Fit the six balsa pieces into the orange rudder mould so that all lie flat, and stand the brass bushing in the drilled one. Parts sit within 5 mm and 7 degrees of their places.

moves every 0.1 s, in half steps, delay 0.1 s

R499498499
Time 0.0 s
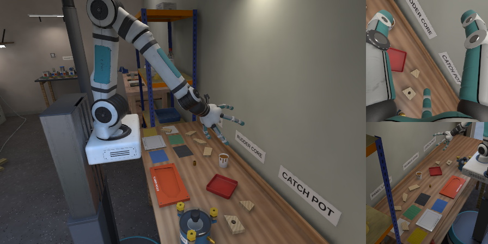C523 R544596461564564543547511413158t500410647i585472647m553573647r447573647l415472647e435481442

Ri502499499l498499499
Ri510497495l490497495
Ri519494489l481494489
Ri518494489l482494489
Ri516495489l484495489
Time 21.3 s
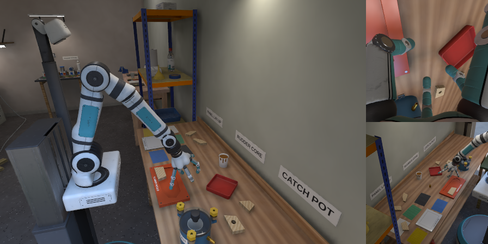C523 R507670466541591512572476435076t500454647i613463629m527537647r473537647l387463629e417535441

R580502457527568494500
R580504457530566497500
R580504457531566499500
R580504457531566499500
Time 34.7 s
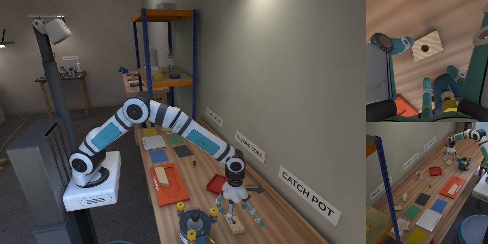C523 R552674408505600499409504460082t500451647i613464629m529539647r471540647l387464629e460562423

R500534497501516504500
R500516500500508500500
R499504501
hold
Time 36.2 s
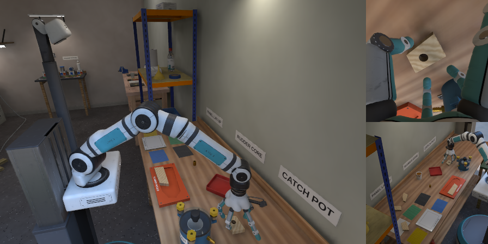C523 R553682408500600500403500474082t500451647i613464629m529539647r471540647l387464629e465569422

R499528499t500507500m495494500r504494500
R497532500t500510500m494492500r506491500
R497524500t500511500m493491500r507490500
R497512500t500511500m493491500r507490500
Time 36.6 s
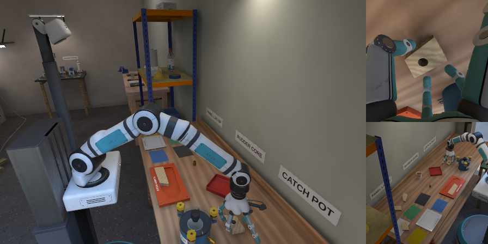C523 R553687407500600500403500474070t500457647i613464629m525535647r475535647l387464629e467571422

Rt500506500m497496500r503496500
Rt500504498i499500501m499498498r502497498l502500502
Ri496501504m499497498l506502505
Ri494502505r501497498
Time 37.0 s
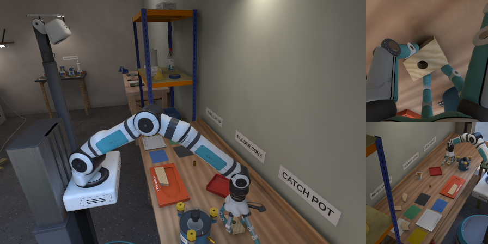C523 R553689407500600500403500474057t500464647i613464630m521530647r479530647l388464629e468572422

Ri494502505l506502505
Ri495502504l506502505
Ri494502504l506502505
R497496500i494502504l506502504
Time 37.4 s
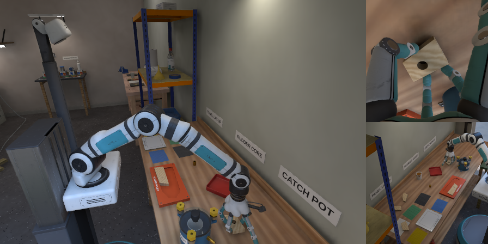C523 R553689407500600500403500474057t500464646i606466635m521530646r479530646l394466635e468572422

R497480503
R495462510499496499500i495501503m500497499r500497499
R481452539499478493500l502501501
R467454570498458486500
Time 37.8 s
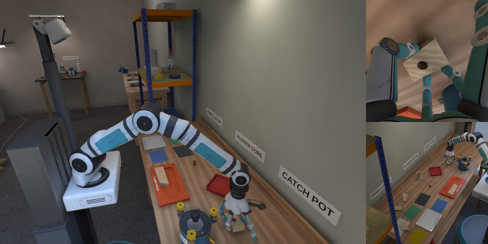C523 R553686408500600500404500474057t500464646i601467639m521530646r479530646l400468640e466569422

R457460587493446477500
R454470587492442470500
R452478581489442467500
R452482575488440465500
